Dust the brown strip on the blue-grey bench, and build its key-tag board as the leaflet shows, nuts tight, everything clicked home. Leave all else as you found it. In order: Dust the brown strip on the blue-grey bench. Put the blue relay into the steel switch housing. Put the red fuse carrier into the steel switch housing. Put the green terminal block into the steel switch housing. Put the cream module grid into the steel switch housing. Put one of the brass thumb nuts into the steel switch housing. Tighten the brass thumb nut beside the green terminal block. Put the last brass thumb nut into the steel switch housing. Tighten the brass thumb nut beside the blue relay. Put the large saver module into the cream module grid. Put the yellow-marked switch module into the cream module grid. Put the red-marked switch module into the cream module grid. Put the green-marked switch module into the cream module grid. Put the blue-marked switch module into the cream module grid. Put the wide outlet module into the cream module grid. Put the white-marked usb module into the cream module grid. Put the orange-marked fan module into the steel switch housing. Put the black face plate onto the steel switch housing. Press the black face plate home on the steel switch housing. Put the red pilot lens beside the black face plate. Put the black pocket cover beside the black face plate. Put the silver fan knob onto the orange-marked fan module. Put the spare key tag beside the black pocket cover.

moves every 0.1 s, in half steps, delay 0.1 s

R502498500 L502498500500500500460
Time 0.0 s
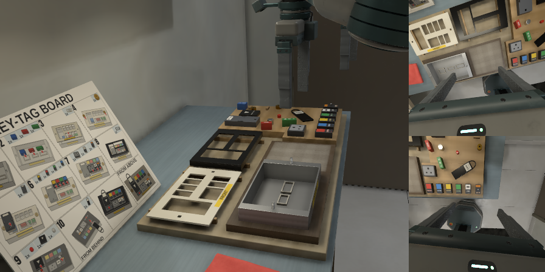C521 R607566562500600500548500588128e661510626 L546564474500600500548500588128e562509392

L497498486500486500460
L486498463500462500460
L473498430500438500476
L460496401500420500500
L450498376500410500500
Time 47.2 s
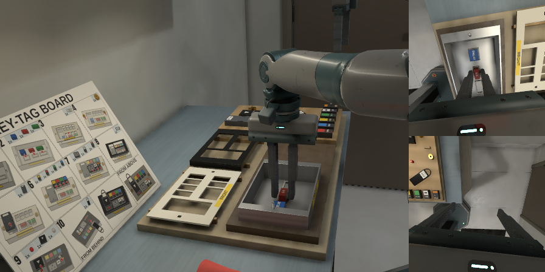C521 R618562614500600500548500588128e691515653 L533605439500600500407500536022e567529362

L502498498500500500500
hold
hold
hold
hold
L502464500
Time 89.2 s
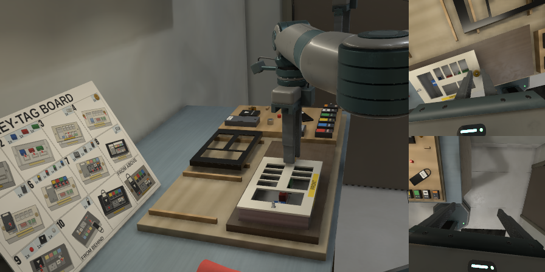C521 R618562615500600500548500588128e691516653 L542596462500600500542500591026e553528378

L502498498500350500500
L502498500500348500500e500500502
L502500500500348500500
L502498500500348500500
L502498500500348500500e500498504
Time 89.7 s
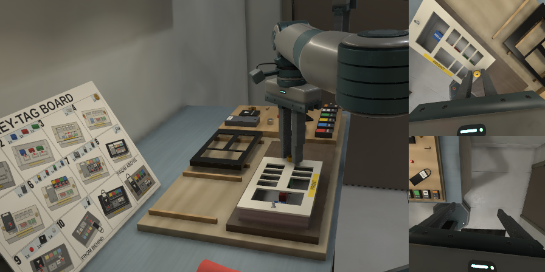C521 R618562615500600500548500588128e691516653 L542596462500600500442500581026e552528378

L502498500500350500500
L502498500500350502500
L502498500500350502500
L502498500500348502500e496500502
Re496504500 L502500500500348500500
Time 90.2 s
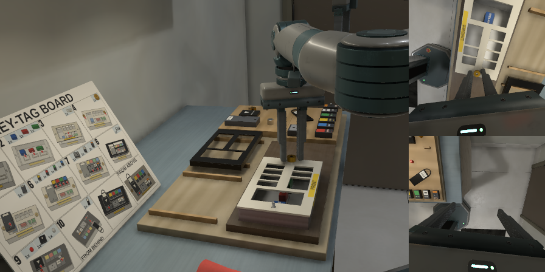C521 R618562615500600500548500588128e691516653 L542595462500600499401500490026e552528378

L502498500500348500500
L502500500500348500500e498500500
L502498500500348500500
L502498498500350502500
L502498498500350502500e498498500
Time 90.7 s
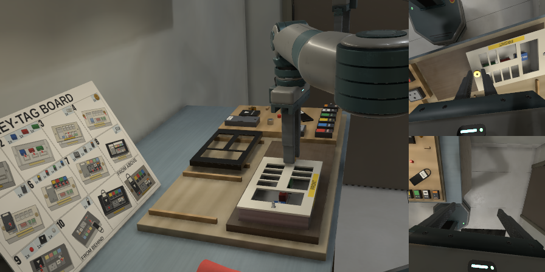C521 R618562615500600500548500588128e691516653 L542596462501600499460500408026e552528378

L502498500500350502500
L502498500500348500500
Re500500500 L502498500500348500500e498498502
L502498498500378500500
L502498500500424500473
